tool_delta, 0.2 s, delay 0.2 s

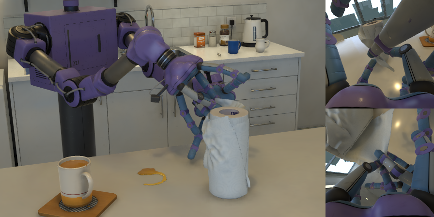R 146 418 1392, 72 63 -29, 45 -11 89, 0, tips 0 -7 181, 115 0 177, 0 10 184, -116 0 177. L 147 458 1381, -2 10 -99, -85 -53 -3, 37, tips 0 29 179, 146 0 157, 0 -28 179, -145 0 159. Camera 1633, -1 29 96, 100 2 0

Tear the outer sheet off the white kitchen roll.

R500500500t500534475i500500500m500449461r500500500 L500500500500500500490t500495500i500500499m500505500r499500499
